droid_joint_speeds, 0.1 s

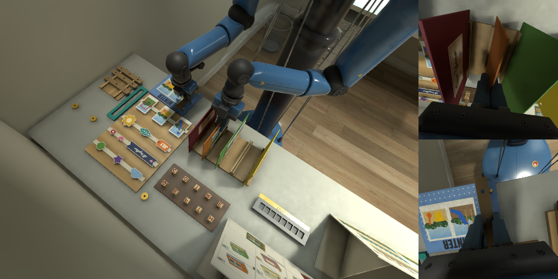R joints 0 -4 95 -2 -106 -7, 359 -223 52, -24 -3 -97, -11 99 0, 21. L joints -41 1 104 -13 -95 49, 409 -4 126, 26 6 -96, -18 98 2, 6. Torso joints 796. Base. Camera 759 201 788, -38 -26 -89, -69 72 8

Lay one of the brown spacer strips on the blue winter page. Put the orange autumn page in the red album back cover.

[-0.05, 0.00, 0.00, 0.01, 0.00, 0.05, 1.00, 0.00, 0.00, 0.00, 0.00, 0.00, 0.00, 1.00, 0.000, 0.000, 0.000, 0.00]
